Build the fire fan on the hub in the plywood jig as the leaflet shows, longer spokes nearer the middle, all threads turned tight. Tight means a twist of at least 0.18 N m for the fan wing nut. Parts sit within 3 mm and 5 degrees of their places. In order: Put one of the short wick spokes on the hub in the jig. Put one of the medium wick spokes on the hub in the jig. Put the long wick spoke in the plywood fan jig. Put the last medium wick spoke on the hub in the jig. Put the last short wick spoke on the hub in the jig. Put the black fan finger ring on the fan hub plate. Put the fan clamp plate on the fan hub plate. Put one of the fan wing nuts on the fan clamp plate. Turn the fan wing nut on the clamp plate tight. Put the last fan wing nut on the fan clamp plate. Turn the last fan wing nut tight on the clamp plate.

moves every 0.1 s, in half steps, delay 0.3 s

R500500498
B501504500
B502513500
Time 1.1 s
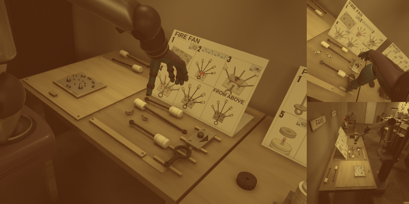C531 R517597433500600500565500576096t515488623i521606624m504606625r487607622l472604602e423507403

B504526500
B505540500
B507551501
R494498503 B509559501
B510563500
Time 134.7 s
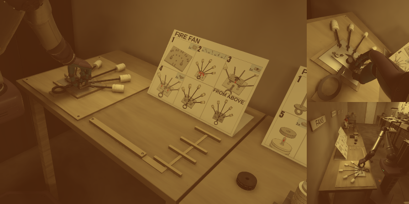C531 R435642513500600500558500581020t515527624i523563625m506562625r490540566l479539559e431533422

R500500500500562500500t503530490i498488495m499486493l501500497
R500498500500570500500t503522492r500500497e524502571
R500498500500576500500i499493497m499485493r500500497l501501498
R502498500500578500500t501516494i499495499m499486494l501500498
R502498500500578500500i499496499m499488495r500500497l500500498e518506590
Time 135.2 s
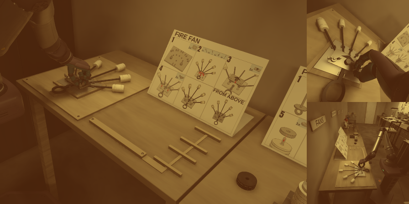C531 R435642513500600500578500562007t516535623i522554623m506560625r490540564l479539557e434535426

R502498500498580498500t501513495i500497499m499489495r500500497l500500498
R502500500498580498500t501509498i500499500m500492497l500500498
R502500498498580500500t501509497r499501497l500501498
R502500498500578500500t501508498i500501501l500501498e513516573
R501500496500578500500t502507498i500502500m499493497
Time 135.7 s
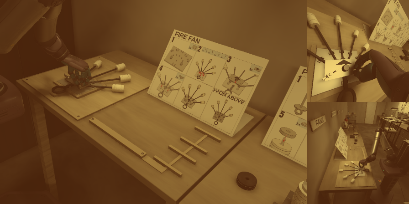C531 R436642513500600501599500516007t515535623i523553623m506560625r491540560l479540554e438535442

R501500496498578500500t504506498r500501499l500501499
R501500494498576500500t506506499m499493497l500501499
R499500494498562500500r500501499
R499500494498546500500t507510497i500498500m499491496r500501499
R497500494500534500500t508511497m499490496e507516519
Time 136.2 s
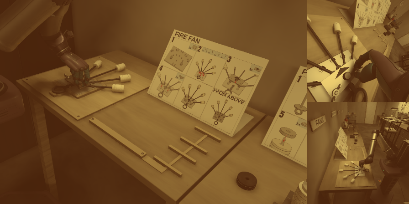C531 R436642513500600501594500465010t511533623i523555624m507561626r490541557l478541552e440538456

R497500494500530500500r500502499
R499500494500528500500t509511497
R499500496500528502500t509510498
R500498498500492500500t511510497
Rt506512497
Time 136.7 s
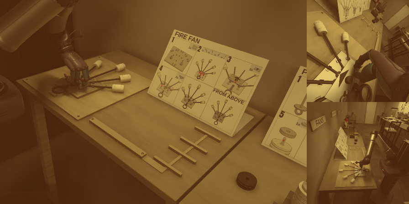C531 R437642513501600500580500440010t511532623i523554624m508562626r490543556l478542551e441540462

hold
Ri500498499m498489496
hold
R497500496500488500500t503506499i500499500m499495498
R497500496500466502500t500499500i500501501m500500499
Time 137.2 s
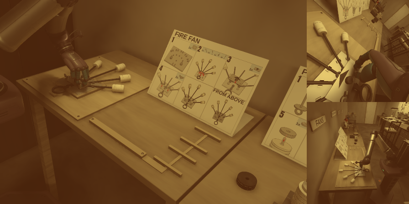C531 R437642513501600500580499441010t510533623i523553624m508562626r490543556l478542551e441540462

R495500497500446502500t500498500i500504501m500503500
R495500497500436502500t500495500i500506500m500505500
R495484497500442502500t501489500i501511500m500512499r500499502l500499501e491482449
R498460498t503478501i502527501m500516499r500496504l500500503
R493426507500478500500t504482501i500524502m499519499r500499505l500499504
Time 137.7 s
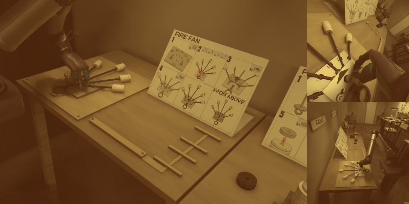C531 R436642513500600500589500455012t510531623i523554624m508563626r490543556l478542551e441539460

R485398519500486500500i500519501m499512500r500499503l500499503
R465392545500486500500t502496500m499506500r500500506l501498505
R440406577500480500500m499501500
R421432605500474500500r500499505l501499503e482492572
R408454624500470500500l500500502e491508603
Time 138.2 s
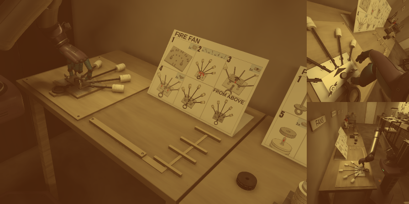C531 R435631514500600500597500476058t514510624i524582625m507584625r490541560l478540555e436533451

R404468626500468500500e492518615
R408474624500470500500l500500501e487520614
R414478612500472500500e484520604
R426482598502476500500
R439486580502480502500
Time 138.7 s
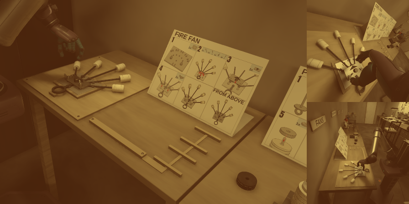C531 R421620535500600500600500493060t515509624i524584625m506584625r490540566l478539559e432530463

R450488563502484502500
R465490543
R480494524500494500500
hold
hold
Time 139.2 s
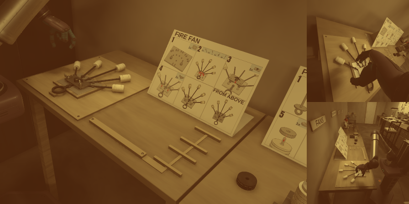C531 R408617553500600500600500508060t515509624i524584625m506584625r490540566l479539560e429533480

R500498498
hold
hold
hold
hold
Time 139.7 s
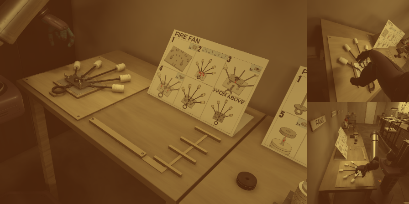C531 R406616555500600500600500509060t515509624i524584625m506584625r490540566l479539560e427534483

R501498496
hold
hold
hold
hold
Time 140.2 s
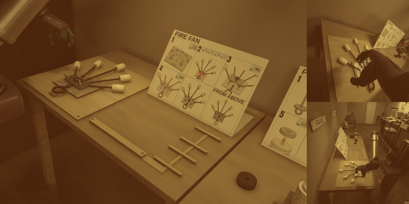C531 R406616556500600500600500509060t515509624i524584625m506584625r490540566l479539560e427534483

done
